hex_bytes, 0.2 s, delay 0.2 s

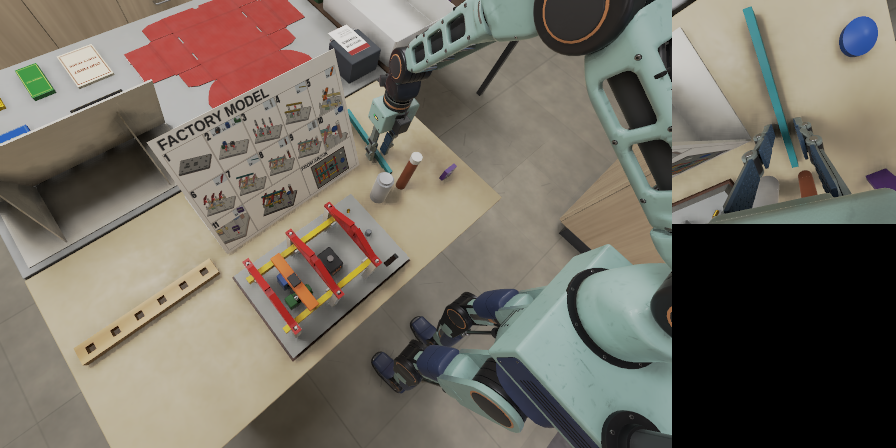R 192 714 534, -1 100 0, 88 1 48, 36. Base. Camera 741, 10 92 39, 99 -10 0

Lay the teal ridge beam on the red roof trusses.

802800808800800800FFF800800800
